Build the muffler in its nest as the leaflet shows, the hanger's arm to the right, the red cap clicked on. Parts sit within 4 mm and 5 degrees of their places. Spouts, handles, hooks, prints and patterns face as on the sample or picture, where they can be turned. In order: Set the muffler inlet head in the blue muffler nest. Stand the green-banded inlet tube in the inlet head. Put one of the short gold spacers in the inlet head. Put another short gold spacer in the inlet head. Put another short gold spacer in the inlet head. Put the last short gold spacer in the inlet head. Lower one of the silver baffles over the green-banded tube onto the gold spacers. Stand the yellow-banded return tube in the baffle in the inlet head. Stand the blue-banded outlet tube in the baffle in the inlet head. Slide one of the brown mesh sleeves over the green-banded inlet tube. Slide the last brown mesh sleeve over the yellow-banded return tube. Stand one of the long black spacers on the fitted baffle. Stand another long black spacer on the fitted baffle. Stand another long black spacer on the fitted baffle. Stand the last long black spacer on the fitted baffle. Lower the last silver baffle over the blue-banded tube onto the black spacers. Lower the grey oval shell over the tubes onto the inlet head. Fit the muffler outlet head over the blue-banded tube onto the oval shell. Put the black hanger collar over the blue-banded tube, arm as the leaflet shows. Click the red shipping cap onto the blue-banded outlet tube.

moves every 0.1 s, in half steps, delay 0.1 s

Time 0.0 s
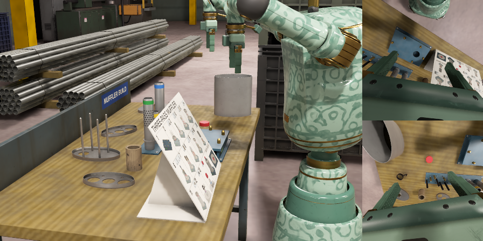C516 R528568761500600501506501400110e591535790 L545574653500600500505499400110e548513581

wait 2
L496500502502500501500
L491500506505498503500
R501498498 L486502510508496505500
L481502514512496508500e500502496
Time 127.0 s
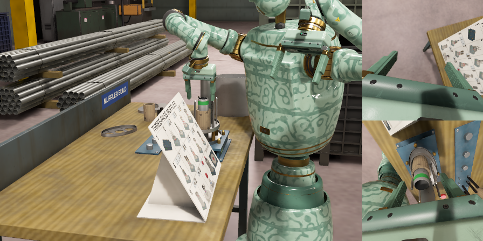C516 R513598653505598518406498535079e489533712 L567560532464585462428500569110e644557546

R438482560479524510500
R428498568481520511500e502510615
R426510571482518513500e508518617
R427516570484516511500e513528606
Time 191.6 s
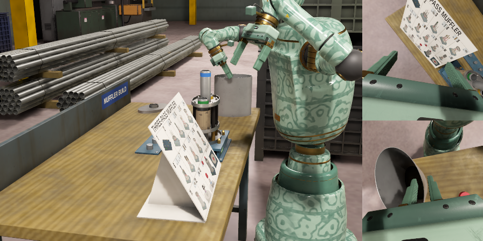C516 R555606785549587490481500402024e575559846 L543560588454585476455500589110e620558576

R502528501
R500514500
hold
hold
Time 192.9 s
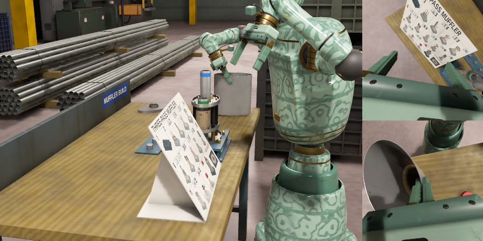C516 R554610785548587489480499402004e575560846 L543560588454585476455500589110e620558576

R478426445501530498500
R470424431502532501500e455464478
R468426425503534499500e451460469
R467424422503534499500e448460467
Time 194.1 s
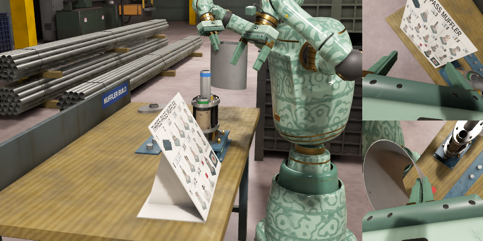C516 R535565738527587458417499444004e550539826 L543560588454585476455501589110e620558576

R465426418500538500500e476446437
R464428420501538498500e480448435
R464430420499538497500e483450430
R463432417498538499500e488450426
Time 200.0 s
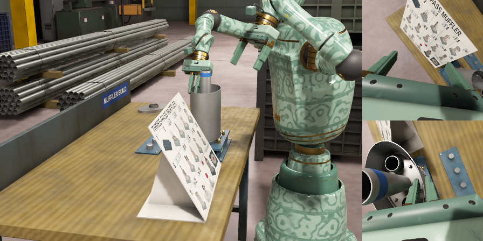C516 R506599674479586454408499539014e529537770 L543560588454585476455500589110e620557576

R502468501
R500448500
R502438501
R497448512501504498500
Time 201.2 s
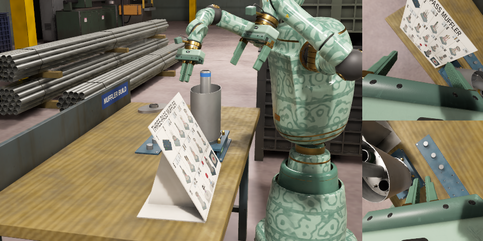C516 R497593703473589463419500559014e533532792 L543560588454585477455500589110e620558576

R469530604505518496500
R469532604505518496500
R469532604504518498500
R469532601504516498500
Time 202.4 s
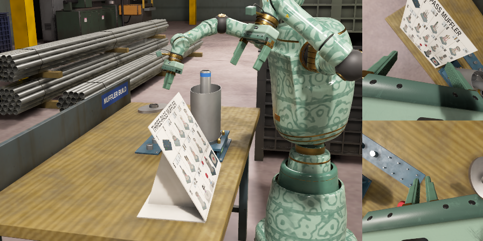C516 R476614768468593481449500586014e547545825 L543560588454585476455500589110e620558576

R470534602502524497500e509522515
R470532599502524497500e506516509
R470534599503524495500
R469534601503526495500
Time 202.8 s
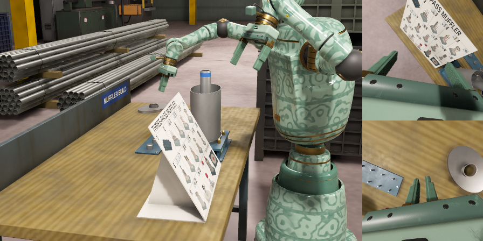C516 R469622790469594488465500594014e549551829 L543560588454585476455500589110e620558576

R469536601502526497500
R469536601502526497500
R471538598503528495500
R474536581503526495500
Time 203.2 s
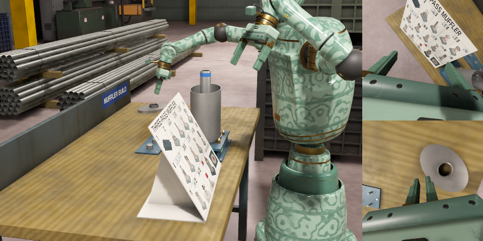C516 R462630812471595495483500599014e547557827 L543560588454585476455500589110e620557576

R481530559502522497500
R489520536501516498500
R496508514500508500500
hold
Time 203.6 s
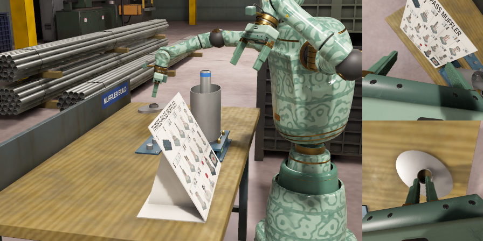C516 R458636826474596500500500600014e542562822 L543560588454585476455500589110e620557576

hold
hold
hold
R498500499
hold
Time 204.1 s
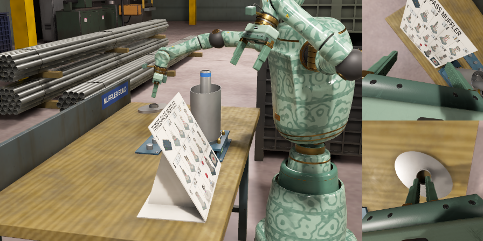C516 R458637826473596500501500600014e542563822 L543560588454585476455500589110e620557576

hold
hold
R502508501500500500540
R502518501500500500540
R502524501503498499540
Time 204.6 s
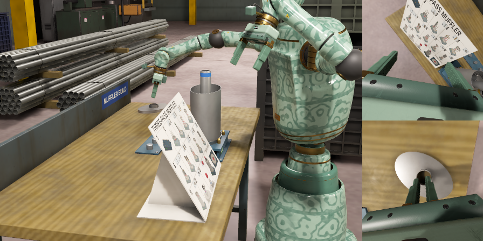C516 R458637826473596500501500600016e542563822 L543560588454585476455500589110e620557576

R500526500503498499525
R500532500
R500536500
R503534499
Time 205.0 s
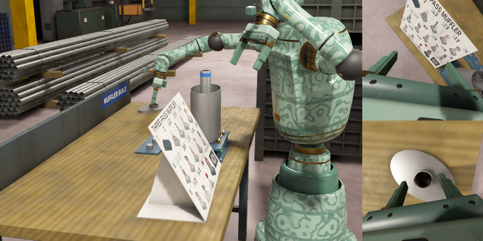C516 R458643826474597501500499600072e541567820 L543560588454585476455500589110e620557576

R503526499
R502512501
hold
R500500500
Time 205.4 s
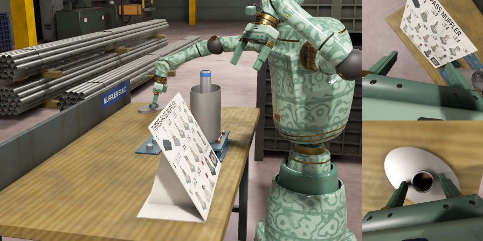C516 R458649826474597501500499600072e540570819 L543560588454585476455500589110e620557576

hold
R500498500500500500469
hold
hold
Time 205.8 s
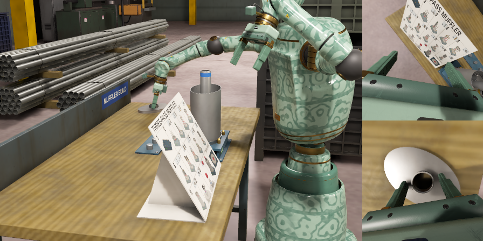C516 R458649826474597501500499600057e540570818 L543560588454585476455500589110e620557576

hold
R502496501
R501482498
R503464492
R511448472500498500500
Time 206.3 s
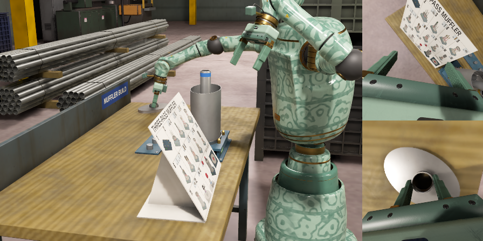C516 R458648826474597501500499600046e540570819 L543560588454585476455500589110e620557576

R521438449500494500500
R527432432500494500500
R531430422498494499500
R533430419498494499500
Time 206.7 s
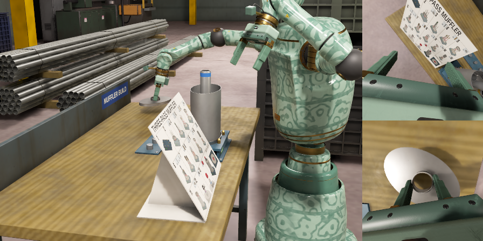C516 R461636816473596501497498600046e544560825 L543560588454585476455500589110e620557576

R532430416498494499500
R532432416500494500500
R532434416500494500500
R532432413498494499500
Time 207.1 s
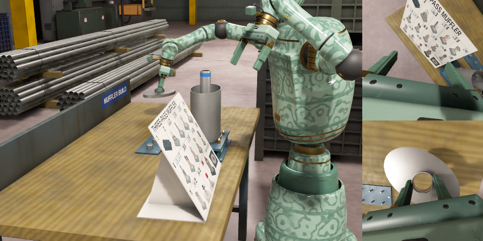C516 R468622799473596500493499600046e548551827 L543560588454585476455500589110e620557576

R533432412498492499500
R533434412500492500500
R534436413500494500500
R534438413498492499500
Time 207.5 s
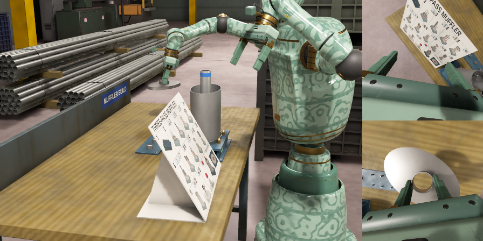C516 R475608781473596498488499599046e547544825 L543560588454585476455500589110e620557576

R533440412498492499500
R534444410500490500500
R535444408500488500500
R536444407498486499500
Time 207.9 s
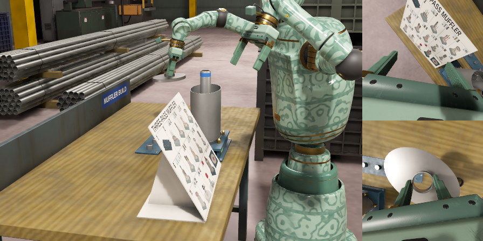C516 R482596762474596496482499598046e545536819 L543560588454585476455500589110e620557576

R535442408498484499500
R534438413500484500500e491456447
R532436416500484500500
R533440415500486500500
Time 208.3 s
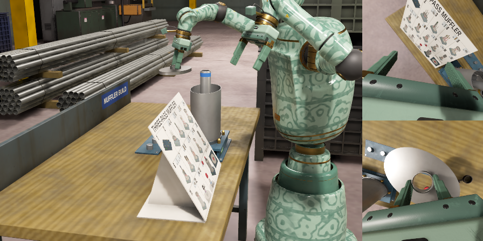C516 R489584743474596493471499596046e542528808 L543560588454585476455501589110e620558576

R534448410498486499500
R537458405498488499500
R539468402500490500500
R539474399499492502500
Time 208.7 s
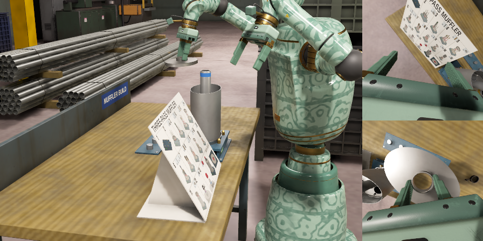C516 R497573723476597491462499592046e540521795 L543560588454585476455500589110e620558576

R540478397499492502500
R540482397500492500500
R540484400498492499500
R540486397497492501500
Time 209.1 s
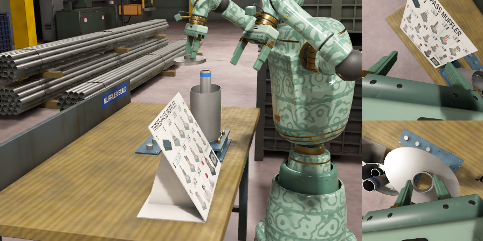C516 R505568702476597490457499590046e539518777 L543560588454585476455500589110e620558576

R539488399499492502500
R539492399499492502500
R538496403499490502500
R530502424498492499500
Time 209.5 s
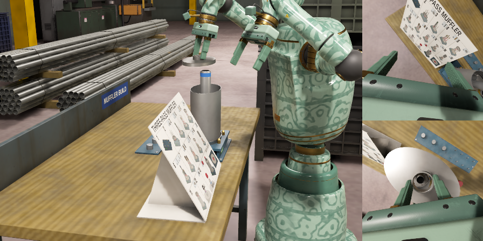C516 R514566680477597488451499587046e541517757 L543560588454585476455500589110e620558576

R520504451498494499500
R509502475
hold
hold
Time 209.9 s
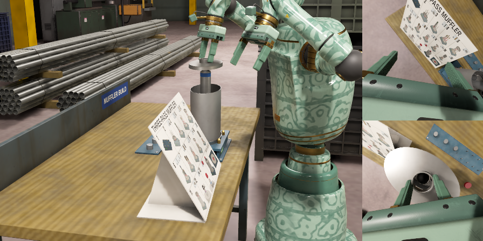C516 R519567667478597487447499585046e544519746 L543560588454585476455500589110e620558576

hold
hold
R501510503501500503500
R499520502
R499526502
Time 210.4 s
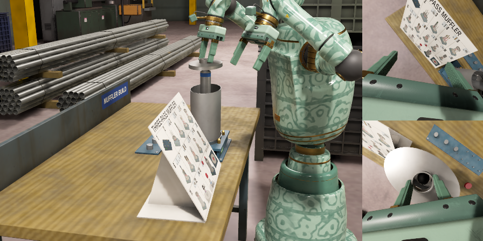C516 R518568667477596487447499585046e544519746 L543560588454585476455500589110e620558576

R501528503
R502524501
R502522501
R502530501
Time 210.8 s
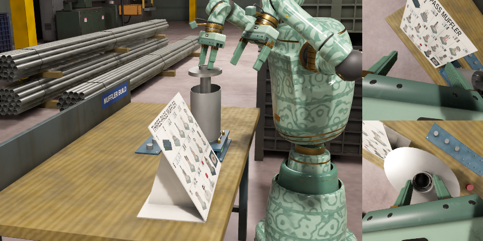C516 R518574668477596487447499585046e542521747 L543560588454585476455500589110e620558576

R502538501
R502546501
R502550501
R502540501
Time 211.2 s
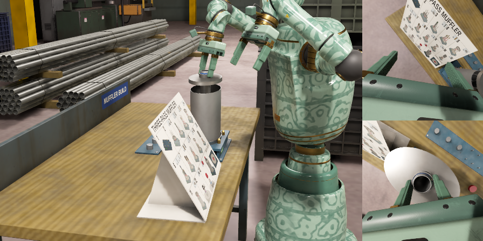C516 R518583668477596487447499585046e539525747 L543560588454585476455500589110e620558576

R502528501
R503520502
R502516501
R502510501
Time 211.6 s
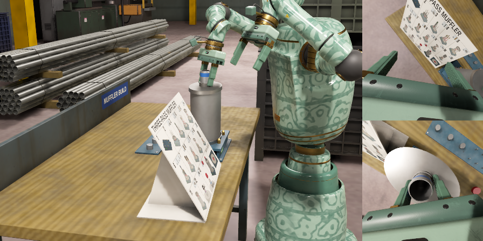C516 R518590668477596487447499585046e537529747 L543560588454585476455500589110e620558576

hold
hold
hold
R502500501500500500526
hold
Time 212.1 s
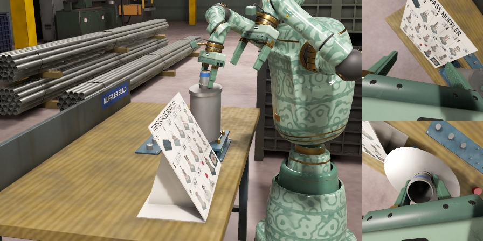C516 R518591668477596487447499585046e537529747 L543560588454585476455500589110e620558576

R500500500
hold
R503488502
R508470505
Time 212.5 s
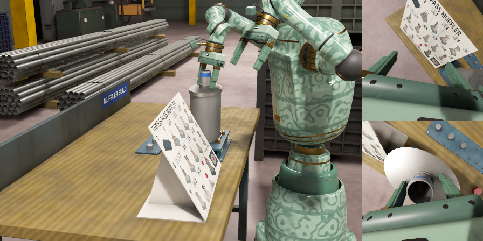C516 R518591668477596487447499585072e537529747 L543560588454585476455500589110e620558576

R519456512500504500500
R530452519500512500500
R538458536500524500500
R540468559500536500500
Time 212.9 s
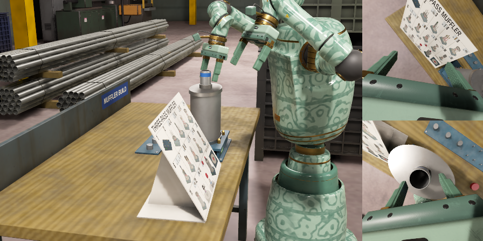C516 R522584670476596488451499587072e539524749 L543560588454585476455500589110e620558576

R533482583500546500500
R516500601500554500500
R501514610501558498500e500482571
R490524612501558498500
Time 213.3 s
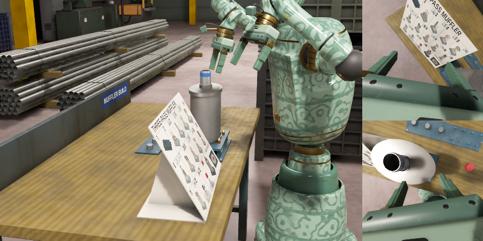C516 R528580686473596495481500598072e540517761 L543560588454585477455500589110e620558576

R482530610501556498500
R477534611503556499500
R473534609503554499500
R474536607500554500500
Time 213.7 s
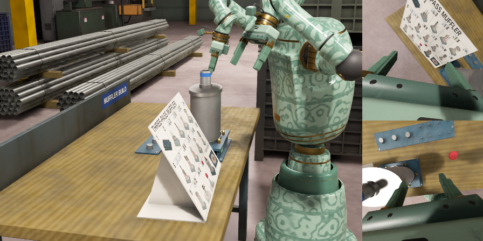C516 R525585709474596506522500598072e539517777 L543560588454585477455500589110e620558576

R475538605500556500500
R474538604500556500500
R472538603501554498500
R474540604503556499500
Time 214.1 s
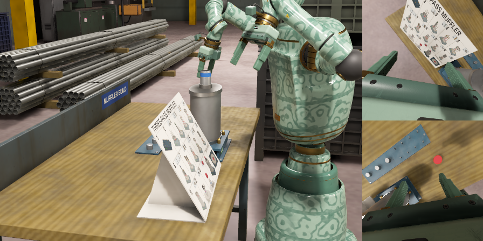C516 R519593732478596515558501581072e539522793 L543560588454585477455500589110e620558576

R475540605502558501500
R476542604502558501500e517526563
R477544602500556500500
R479544600500558500500
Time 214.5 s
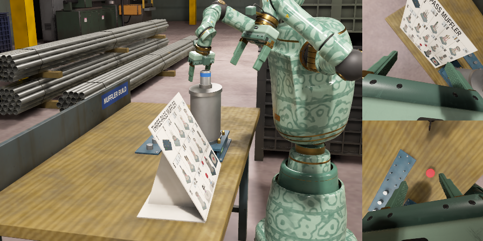C516 R513602753486596522586501551072e542528807 L543560588454585477455500589110e620558576

R479546600500558500500
R477550599502556501500e518552557
R477552595502554501500e516564553
R477554595503554499500e516562546
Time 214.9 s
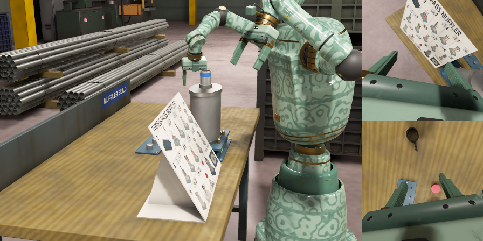C516 R508612774496597525599501511072e546537820 L543560588453585477455500589110e620558576

R478556593500552500500
R478558590500550500500
R476558586502550501500
R477560585502550501500e508550517
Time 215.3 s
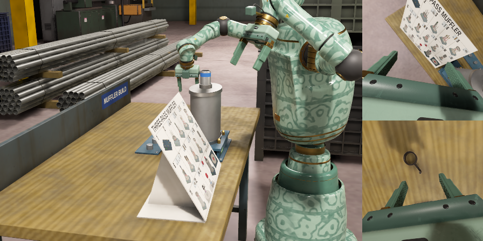C516 R503624794507597525596500472072e550549829 L543560588454585476455500589110e620558576

R481556571502544501500
R487548551502536501500
R491530525501524503500
hold
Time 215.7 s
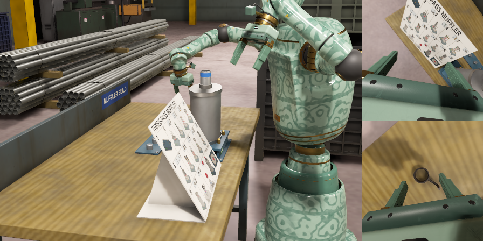C516 R499636809515597522582500443072e550557831 L543560588454585476455500589110e620558576

hold
hold
hold
R502520501498500499500
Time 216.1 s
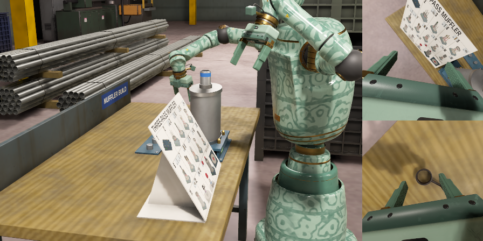C516 R499637810515597521579501439072e550558831 L543560588454585476455500589110e620558576

R502542501
R501556498498498499500
R501556498
R502546501
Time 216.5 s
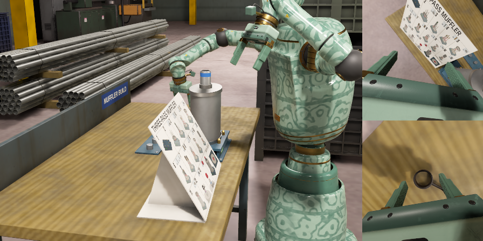C516 R499647810516597520580500440072e549562830 L543560588454585476455500589110e620558576

R502532501
R500516500
hold
hold
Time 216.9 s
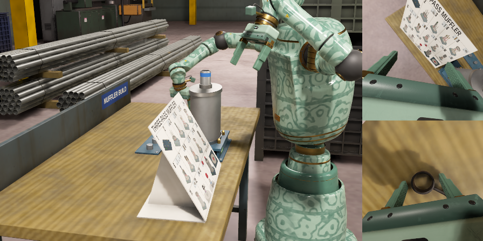C516 R499653810516597520580500440072e547566828 L543560588454585476455500589110e620558576

hold
R502500501500500500471
hold
hold
hold
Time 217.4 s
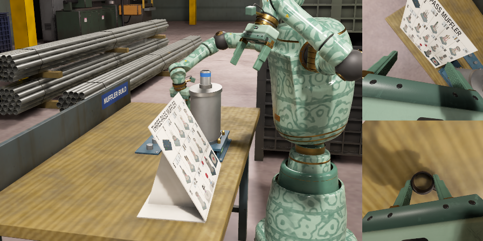C516 R499653810515597520580500440048e548566828 L543560588454585476455500589110e620558576

R501490498
R501472498500496500500
R502454482500484500500
R505442456500464500500
R509436434500452500500
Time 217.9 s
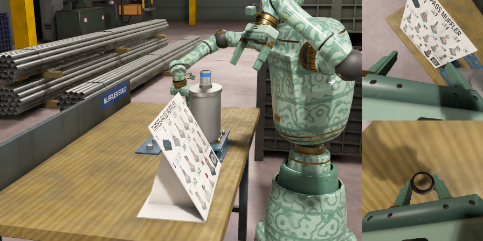C516 R499648809514597521583500444048e548563829 L543560588454585476455500589110e620558576

R510432421500450500500e488458485
R511434417500452500500e482456476
R510434414500452500500
R513436413501454498500
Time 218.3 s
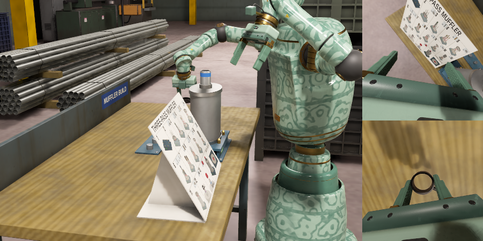C516 R501634793505597525597501476048e546555827 L543560588454585476455500589110e620558576

R513436413499454497500
R511438412498454499500
R511438409498454499500
R512440410500454500500
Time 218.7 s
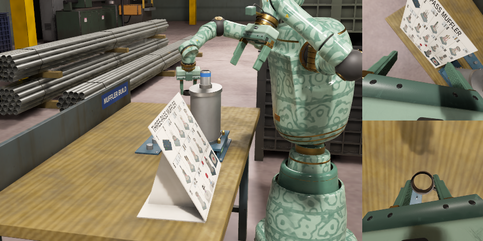C516 R503620774497597526599500511048e542547819 L543560588454585476455500589110e620558576

R512440408500454500500
R512442408500454500500
R513442406498450499500
R513442406498448499500e488460440
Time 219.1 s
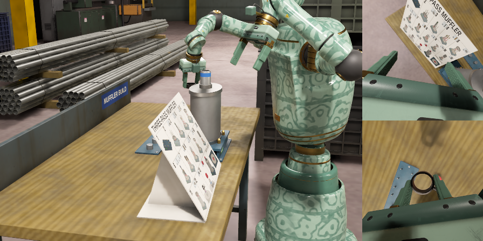C516 R506608755489596524590500544048e537538808 L543560588454585476455500589110e620558576

R512442408498448499500e494456439
R511438412499450502500
R511430417499450502500
R511426417498450499500
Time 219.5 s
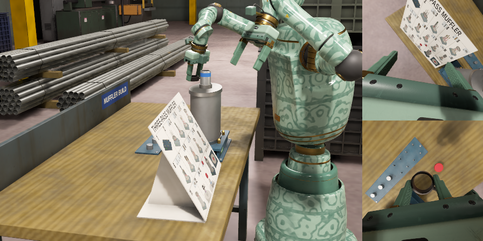C516 R508595735481596518567499575048e535529794 L543560588454585476455500589110e620558576

R511428417498450499500
R511436412500450500500
R513444406499452502500
R516452401499452502500
